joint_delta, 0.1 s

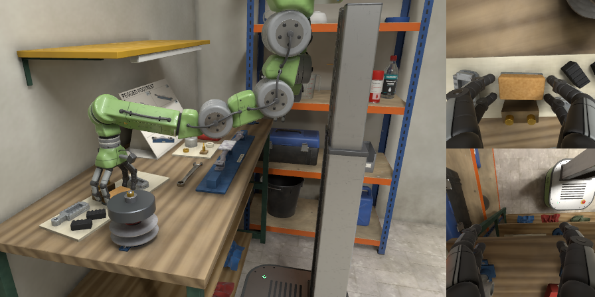R joints 80 -43 85 67 125 142 -45, 137 -518 83, 0 0 -100, 0 100 0, 126, tips 18 -74 147, 18 74 147, -18 74 147, -18 -74 147. L joints 16 9 49 44 135 127 14, 555 335 39, 0 0 -100, 25 97 0, 86, tips 18 51 147, 18 -51 146, -18 -51 146, -18 51 146. Torso joints 754. Base. Camera 12 1120 505, 24 -91 -35, -97 -25 -1

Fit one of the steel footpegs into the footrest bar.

R500501500500500500500500i500500500m500500500 L480477561500456566462501t500500500i500499500m500499500r500500500 B500500500
